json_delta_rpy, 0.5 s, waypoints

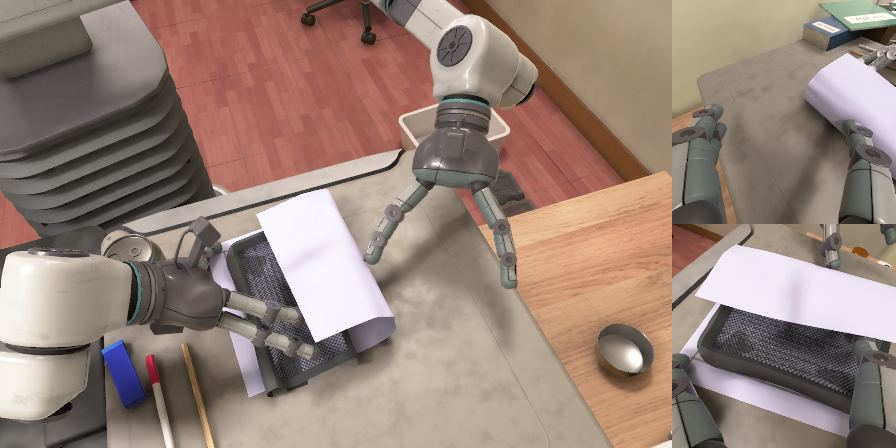R 549 114 47, -2 73 -68, 97 18 17, 126, tips 0 -102 126, 12 74 147, -12 102 130. L 645 284 85, 60 -60 -53, -74 -66 -8, 126, tips 0 75 145, 12 -74 147, -12 -74 147. Camera 875 51 571, -55 27 -79, 51 86 -7

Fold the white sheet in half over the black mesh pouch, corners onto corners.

{"right": {"position": {"x": -0.8, "y": -1.2, "z": -1.4}, "rotation": {"roll": 0.2, "pitch": -1.0, "yaw": 0.1}, "thumb": {"thumb_x": 0.0, "thumb_y": 14.0, "thumb_z": 12.3}, "index": {"index_x": 0.0, "index_y": 0.6, "index_z": 0.2}, "middle": {"middle_x": 0.0, "middle_y": 0.3, "middle_z": -0.3}}, "left": {"position": {"x": -0.4, "y": -0.9, "z": 0.4}, "thumb": {"thumb_x": 0.0, "thumb_y": 0.6, "thumb_z": 0.3}, "middle": {"middle_x": 0.0, "middle_y": 0.7, "middle_z": 0.6}}}
